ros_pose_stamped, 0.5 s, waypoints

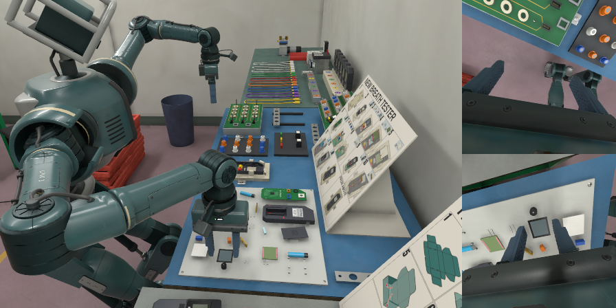R 394 -341 28, 0 0 -100, -98 18 0, 43. L 388 343 146, 0 0 -100, 0 -100 0, 110. Base. Camera 403 -881 567, 3 87 -49, 100 -6 -5
right_pose: {position: {x: 0.3940, y: -0.3413, z: 0.0280}, orientation: {x: -0.641, y: 0.768, z: 0.000, w: 0.002}}
right_gripper: {position: 0.0434}
left_pose: {position: {x: 0.3876, y: 0.3425, z: 0.1459}, orientation: {x: 1.000, y: 0.001, z: 0.000, w: 0.000}}
left_gripper: {position: 0.1100}
base: {forward: 0.0000, left: 0.0000, turn_left: 0.000}

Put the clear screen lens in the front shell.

right_pose: {position: {x: 0.3967, y: -0.3327, z: 0.0144}, orientation: {x: -0.641, y: 0.768, z: 0.001, w: -0.001}}
left_pose: {position: {x: 0.3876, y: 0.3426, z: 0.1458}, orientation: {x: 1.000, y: 0.001, z: 0.000, w: 0.000}}
base: {forward: -0.0002, left: -0.0001, turn_left: 0.000}
